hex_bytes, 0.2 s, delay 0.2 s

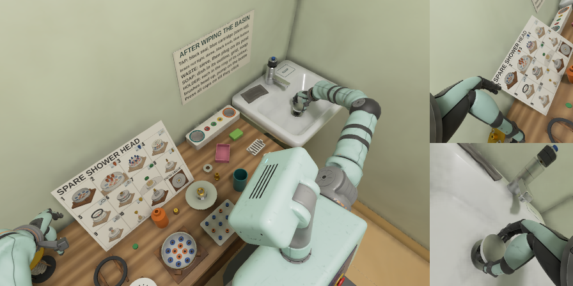R 393 939 927, 0 100 0, -40 0 92, 51, tips 13 4 104, 21 69 105, 5 68 105. L -424 654 211, 0 100 0, 40 0 -92, 81, tips 13 10 103, 18 -89 104, 3 -90 105. Base. Camera 968, -3 80 60, 100 4 0

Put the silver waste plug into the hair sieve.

7F77FD7CA8008008003497FF7CC80080284E80080084F800800800800800800800000800800800800800800800800800800800800
